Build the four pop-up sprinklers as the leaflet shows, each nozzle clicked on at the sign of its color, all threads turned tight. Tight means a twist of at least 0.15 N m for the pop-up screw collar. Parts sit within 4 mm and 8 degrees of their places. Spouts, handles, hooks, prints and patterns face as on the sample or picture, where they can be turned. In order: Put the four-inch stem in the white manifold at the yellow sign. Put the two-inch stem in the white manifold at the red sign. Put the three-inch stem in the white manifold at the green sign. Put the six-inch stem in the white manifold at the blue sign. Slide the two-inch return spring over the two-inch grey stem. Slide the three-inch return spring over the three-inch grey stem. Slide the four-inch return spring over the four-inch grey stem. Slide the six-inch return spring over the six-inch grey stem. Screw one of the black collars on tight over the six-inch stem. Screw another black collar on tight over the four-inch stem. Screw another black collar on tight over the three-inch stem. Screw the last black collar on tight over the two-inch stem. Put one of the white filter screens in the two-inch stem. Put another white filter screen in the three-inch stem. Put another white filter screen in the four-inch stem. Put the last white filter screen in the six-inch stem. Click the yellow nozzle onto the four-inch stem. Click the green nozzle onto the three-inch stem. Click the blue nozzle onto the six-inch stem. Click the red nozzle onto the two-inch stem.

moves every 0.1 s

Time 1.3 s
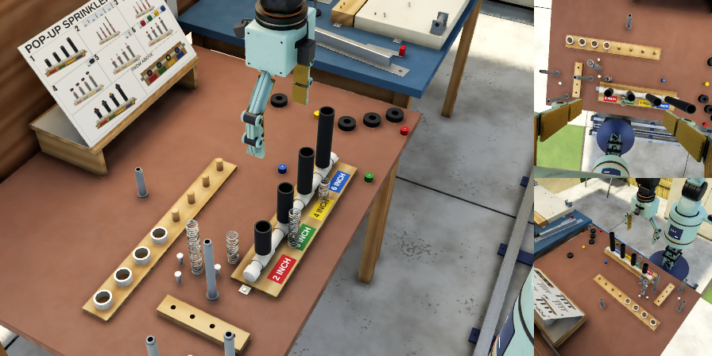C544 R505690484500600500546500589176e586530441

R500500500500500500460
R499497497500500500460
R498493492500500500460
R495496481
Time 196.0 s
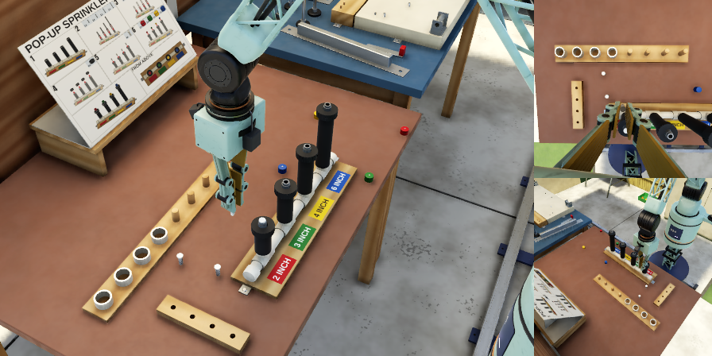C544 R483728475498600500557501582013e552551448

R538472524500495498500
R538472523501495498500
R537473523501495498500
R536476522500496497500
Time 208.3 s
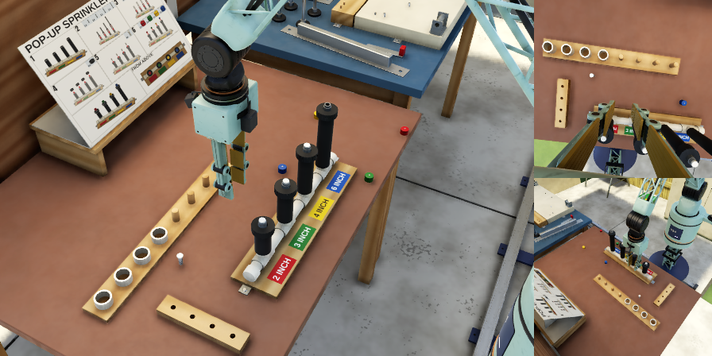C544 R479732486502600501547498588041e546558454

R462528475
R463529476
R464531477
R465532477
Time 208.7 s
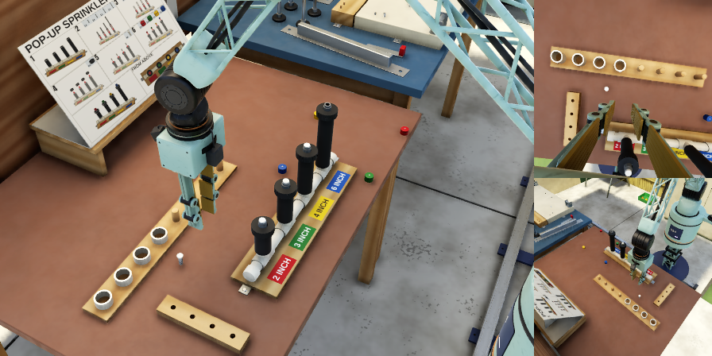C544 R462745475502600501547498588041e532570449

R469533480
R474533483
R484527490
R492518495
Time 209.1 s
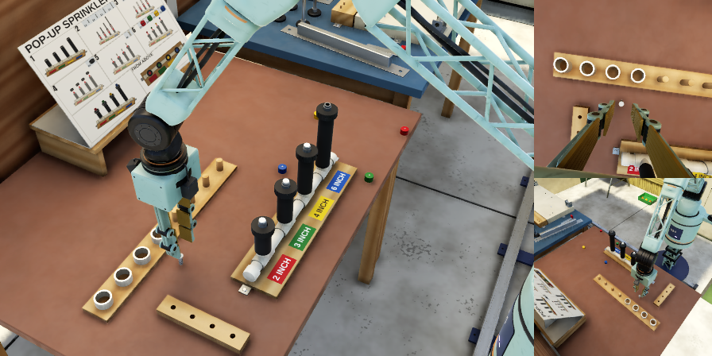C544 R451759468502600501547498588041e520582446

R498507500
R500502501
hold
hold
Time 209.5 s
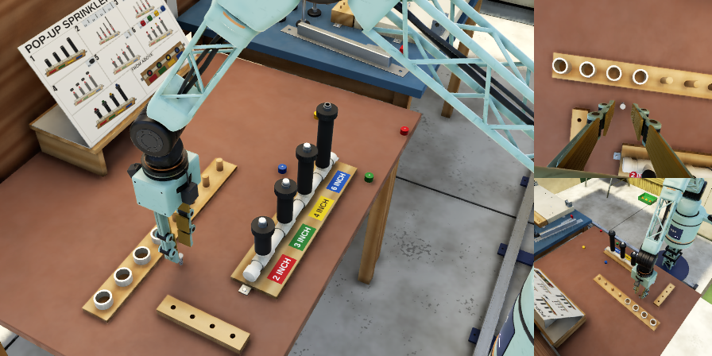C544 R450761468500600501547499588041e520583446

R500506500
R500511500
R500513500
R500509500
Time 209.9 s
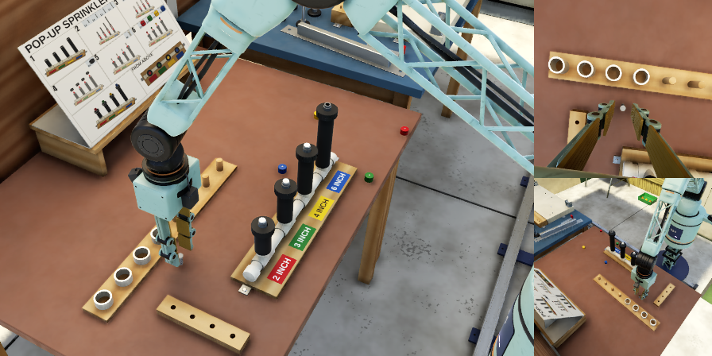C544 R450765468500600500547500588041e518585447

R500504500
hold
R500500500500500500471
R500500500
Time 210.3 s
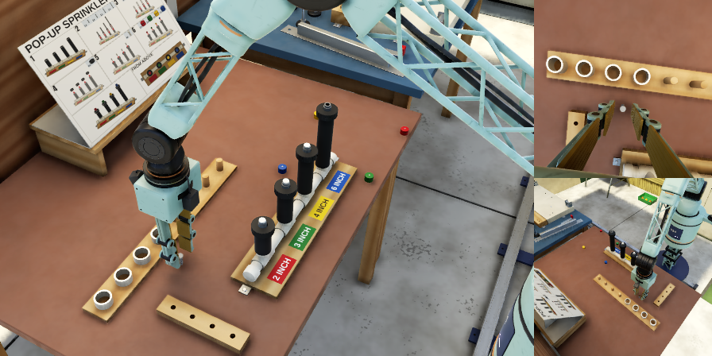C544 R450766468500600500547500588041e518586447

hold
hold
hold
R500501500500500500497
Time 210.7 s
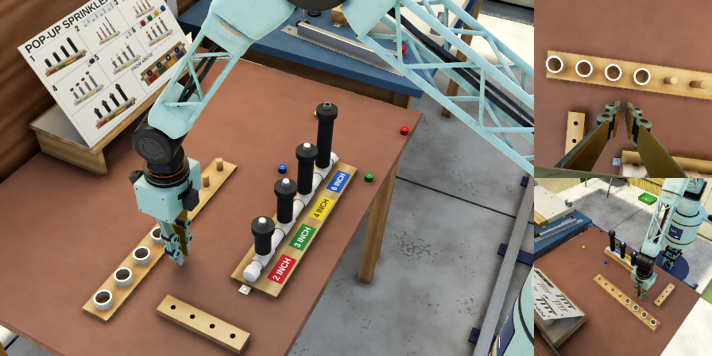C544 R451766468500600500547500588013e518586447

hold
hold
R501492501
R504483503
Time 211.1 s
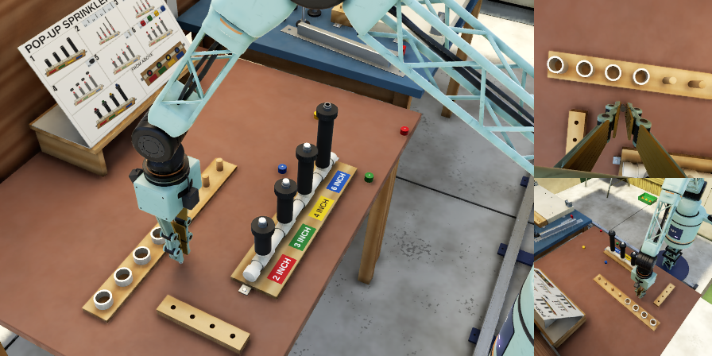C544 R451763468500600501547500588013e518585447

R512473510
R520470517
R527468523
R531469526
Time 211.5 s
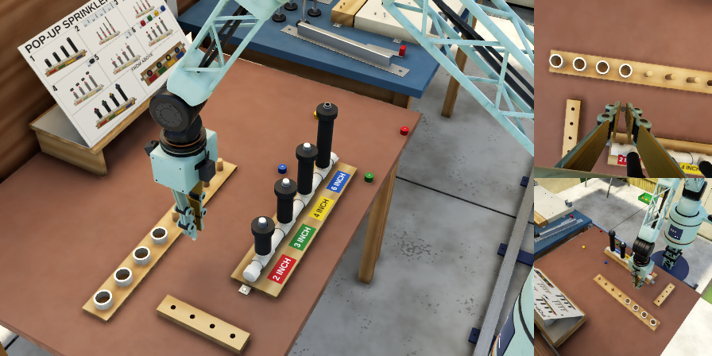C544 R460750476499600501547500588013e528574450

R533471528
R533471528500500499500
R534472528
R534472528
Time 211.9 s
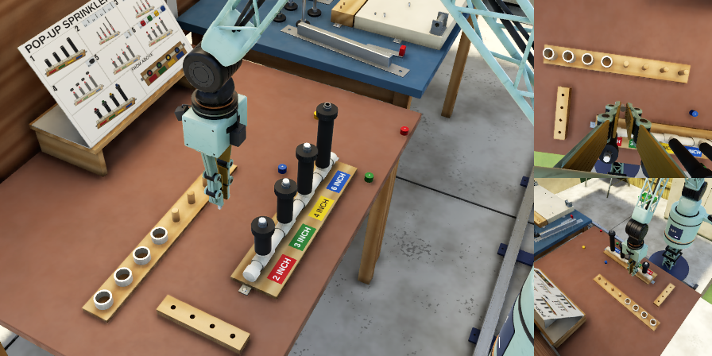C544 R475737488498600500547501588013e542562456

R534473529
R534474529
R534474529
R534474529
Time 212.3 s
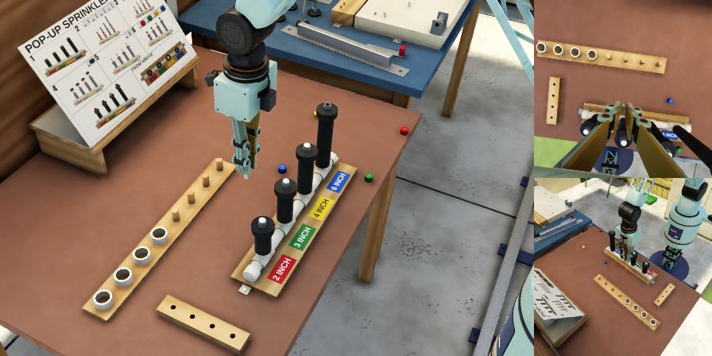C544 R490726501498600500547501588013e556553461

R534474529
R534474529
R534474530
R535474530
